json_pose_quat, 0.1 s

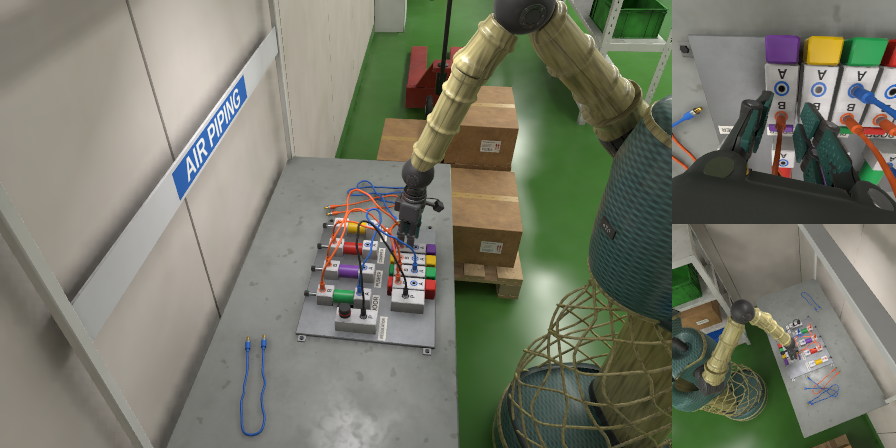R 624 -242 88, 6 -3 -100, 47 89 0, 37. Base. Camera 865 861 1078, -2 -77 -64, -100 6 -4
{"arm": {"position": [0.624, -0.242, 0.088], "rotation": [0.032, 0.240, 0.970, -0.007], "gripper": 0.037}, "base": [0.000, 0.000, 0.000]}

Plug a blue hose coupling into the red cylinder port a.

{"arm": {"rotation": [0.034, 0.240, 0.970, -0.007], "gripper": 0.050}}
